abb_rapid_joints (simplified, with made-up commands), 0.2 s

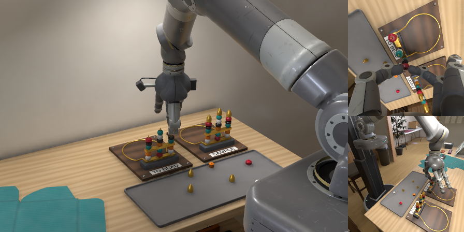R joints -7 60 -34 77 21 60 -17, 712 -161 118, 4 -3 -100, 83 -56 5, 10, tips 0 -18 158, 30 112 167, 0 15 160, -30 112 167. Torso joints 845. Camera -307 724 782, 68 -60 -42, -65 -76 3
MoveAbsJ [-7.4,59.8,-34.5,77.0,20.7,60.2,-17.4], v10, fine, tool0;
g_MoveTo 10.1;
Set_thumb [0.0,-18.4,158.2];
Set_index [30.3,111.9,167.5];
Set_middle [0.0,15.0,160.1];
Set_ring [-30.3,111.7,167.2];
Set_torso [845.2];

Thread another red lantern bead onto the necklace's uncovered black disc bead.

MoveAbsJ [-7.1,60.7,-33.9,77.1,21.5,58.8,-17.2], v80, fine, tool0;
g_MoveTo 0.0;
Set_thumb [0.0,-16.5,157.5];
Set_index [30.3,117.4,162.5];
Set_middle [0.0,12.7,158.9];
Set_ring [-30.3,111.8,167.1];
